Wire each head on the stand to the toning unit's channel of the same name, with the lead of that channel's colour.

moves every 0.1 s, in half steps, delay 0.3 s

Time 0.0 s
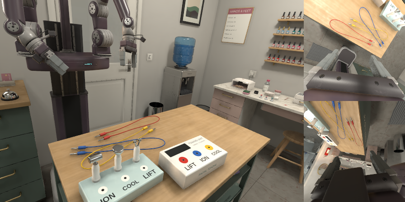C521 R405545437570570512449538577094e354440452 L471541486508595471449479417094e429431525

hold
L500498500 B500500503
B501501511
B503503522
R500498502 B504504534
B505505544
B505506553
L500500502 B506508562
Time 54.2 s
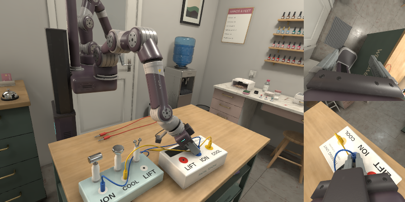C521 R555602387571570507508501400013e493503410 L437560594530595507581479446094e398450554

R502500502
hold
hold
hold
R502500502502500500518
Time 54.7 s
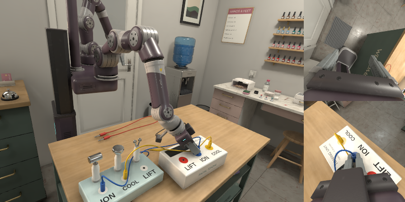C521 R555602388569572507508502400013e493501411 L438560594529595507581479446094e398450554

hold
hold
hold
R490490501
R474474501
R458456499
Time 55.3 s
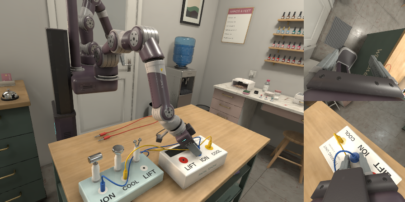C521 R556602387569572507508502400031e493502411 L438560593529595507581479446094e398450554

R448442495
R446436495
R450434496
R462438495
R474448497
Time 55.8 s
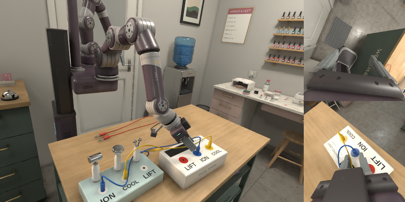C521 R547593387569572507508502400031e485490411 L438560594529595507581479446094e398450554

R484466500
R494482501
R498494502
hold
hold
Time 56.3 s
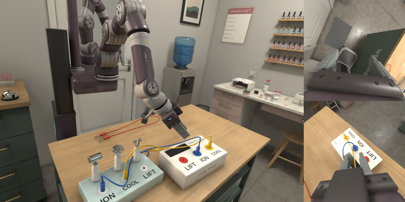C521 R539581386569572507508502400031e479481414 L438560593529595507581479446094e398450554

R474504517492500499500
R451512532482502498500
R441514537470504500500
R441516533457504503500
R442516531451504508500
